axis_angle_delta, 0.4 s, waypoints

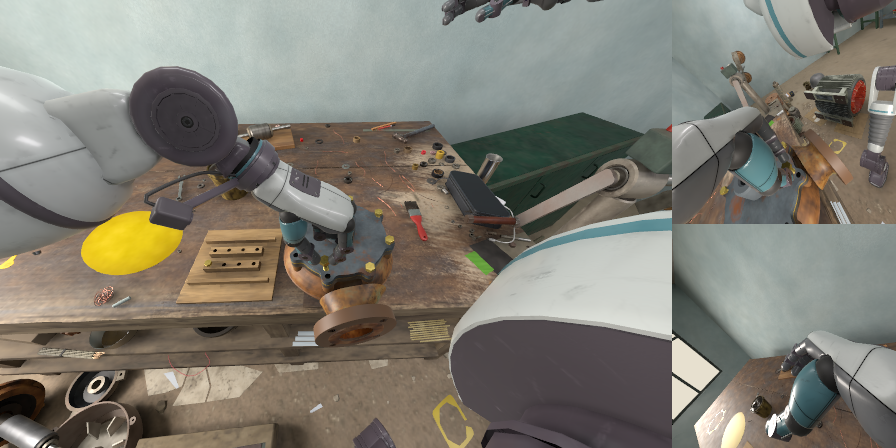R 546 -679 507, 31 87 -38, 94 -34 -2, 84, tips 21 6 153, 30 110 155, 6 110 155. L 378 -165 244, -2 -2 -100, 59 81 -3, 2, tips 21 -41 153, 24 -73 154, 9 -55 79. Base. Head -38 48. Camera 201 -49 558, 53 -42 -74, -62 -78 0

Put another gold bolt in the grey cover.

right position: 0.1 0.0 0.0; gripper: 8.4; thumb: 0.0 0.0 0.0; index: 0.0 0.0 0.0; middle: 0.0 0.1 0.0
left position: -0.1 -0.1 -1.7; rotation: -0.89 0.46 -0.02 0.4; gripper: 0.0; thumb: 0.2 -1.2 -0.3; index: 0.2 1.1 -0.4; middle: 0.0 0.0 0.0
base: 0.0 0.0 0.0
